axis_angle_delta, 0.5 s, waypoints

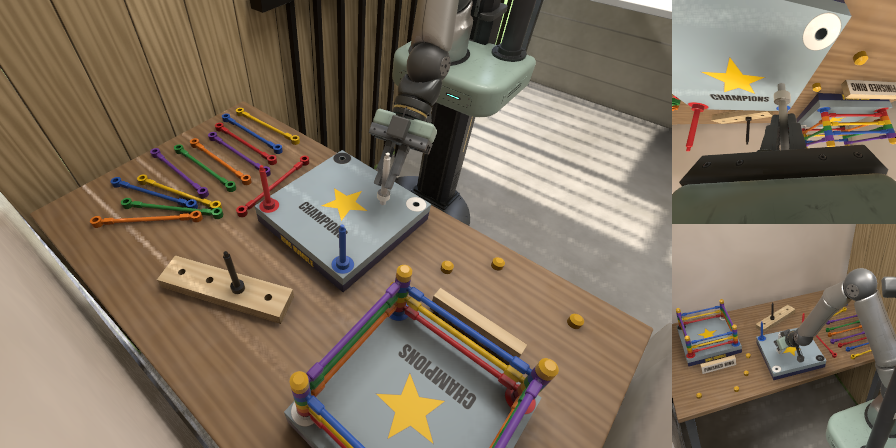R 556 209 138, 69 15 -71, -21 98 0, 11. Base. Camera 1035 531 654, -49 -46 -74, -67 74 -2

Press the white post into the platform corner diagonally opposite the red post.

position: -6.4 3.8 -1.8; rotation: -0.51 0.86 -0.01 0.1; gripper: 0.0
base: 0.0 0.0 0.0
